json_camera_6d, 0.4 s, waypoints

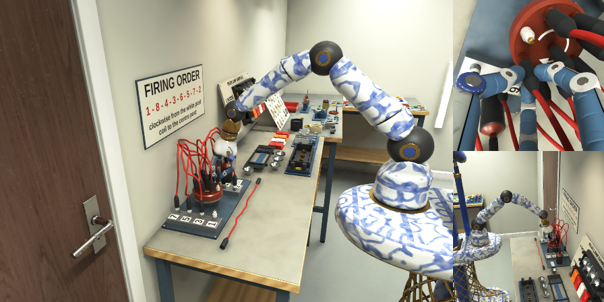R -30 85 1114, -24 88 41, -92 -34 19, 10, tips 0 -13 146, 13 8 146, -10 6 146. Base. Camera 623, -3 -93 -37
{"arm": {"position": [-0.030, 0.085, 1.114], "rotation": [-0.304, 0.336, -0.891, -0.922, -0.337, 0.188], "gripper": 0.010, "thumb": [0.000, -0.013, 0.146], "index": [0.013, 0.008, 0.146], "middle": [-0.010, 0.006, 0.146]}, "base": [0.000, 0.000, 0.000]}

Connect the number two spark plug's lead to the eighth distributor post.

{"arm": {"position": [-0.028, 0.091, 1.115], "rotation": [-0.306, 0.335, -0.891, -0.934, -0.290, 0.211], "gripper": 0.024, "thumb": [0.001, 0.014, 0.128], "index": [-0.022, -0.013, 0.115], "middle": [0.022, -0.011, 0.119]}, "base": [0.000, 0.000, 0.000]}
